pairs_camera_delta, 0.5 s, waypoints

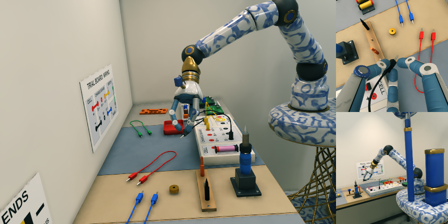R 56 47 804, -11 95 -30, -56 19 80, 14, tips 0 -13 149, 17 10 147, -10 8 149. Base. Camera 1234, -8 -95 -31

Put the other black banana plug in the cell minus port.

position x=+70 y=-29 z=+20 rotation rx=-0.4 ry=+30.6 rz=-30.9 grip=-14 thumb thumb_x=+0 thumb_y=+7 thumb_z=-3 index index_x=+0 index_y=+0 index_z=+0 middle middle_x=+7 middle_y=-9 middle_z=-4 | base forward=+0 left=+0 turn_left=+0.0
